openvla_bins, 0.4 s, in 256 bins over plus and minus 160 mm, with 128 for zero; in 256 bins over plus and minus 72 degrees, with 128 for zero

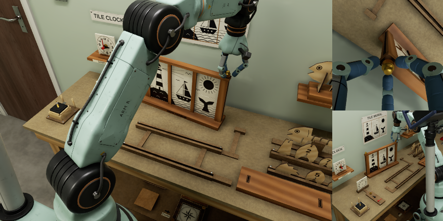R 225 -139 890, 1 74 67, -96 -17 20, 28, tips 0 -22 146, 19 11 146, -19 11 147. Base. Camera 754, -1 -75 -66

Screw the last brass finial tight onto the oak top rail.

128 128 128 127 79 84 25 128 132 128 124 125 128 132 126 128 128 128 128
